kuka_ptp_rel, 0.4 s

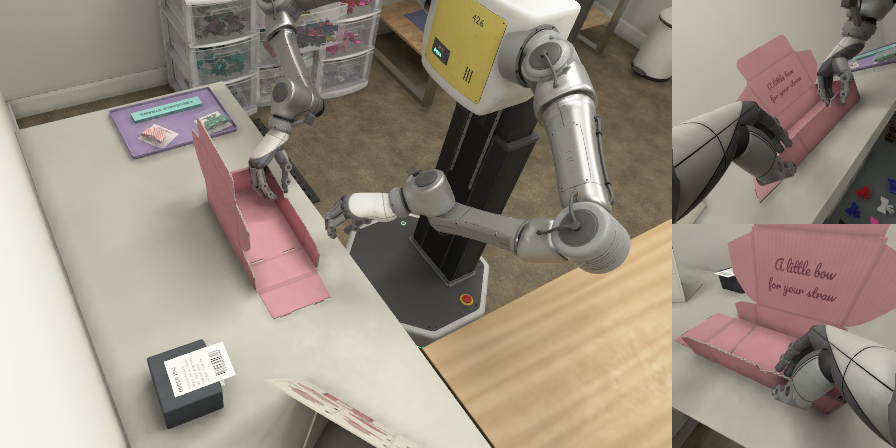R joints 48 48 -81 117 18 -49 106, 561 -39 57, -11 48 -87, 99 6 -9, 20, tips 16 33 134, 25 69 136, 7 70 136, -11 70 131. L joints 51 70 -99 129 -25 -45 108, 502 160 102, 26 -23 -94, -85 40 -34, 22, tips 15 -32 134, 25 -70 135, 7 -70 135, -11 -70 131. Torso joints 768. Base. Camera 1047 842 1095, -41 -52 -75, -86 50 11

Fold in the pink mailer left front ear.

R: GRIP(11.0)
R: SET_thumb({thumb_x 0.9, thumb_y 4.3, thumb_z 0.9})
R: SET_index({index_x -0.5, index_y -7.6, index_z 0.2})
R: SET_middle({middle_x 0.0, middle_y -6.0, middle_z -0.3})
R: SET_ring({ring_x 0.0, ring_y -3.9, ring_z 0.0})
L: GRIP(12.2)
L: SET_thumb({thumb_x 1.2, thumb_y -5.5, thumb_z -0.1})
L: SET_index({index_x 0.0, index_y 4.2, index_z -0.1})
L: SET_middle({middle_x 0.0, middle_y 4.8, middle_z 0.2})
L: SET_ring({ring_x 0.0, ring_y 5.0, ring_z 0.0})
